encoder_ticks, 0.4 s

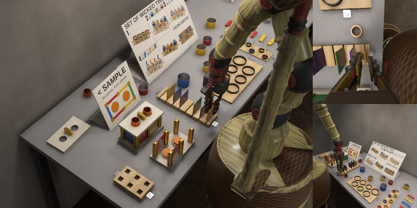R joints 16 -16 46 128 0 22 69, 296 -75 80, -1 0 -100, -100 -9 1, 16. Torso joints 258. Base. Camera -300 985 1398, 44 -52 -74, -75 -66 2
2230,1866,2571,3509,2048,2299,2833,16,258,0,0,2048

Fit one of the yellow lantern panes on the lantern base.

2231,1866,2571,3509,2049,2299,2831,0,258,0,0,2048
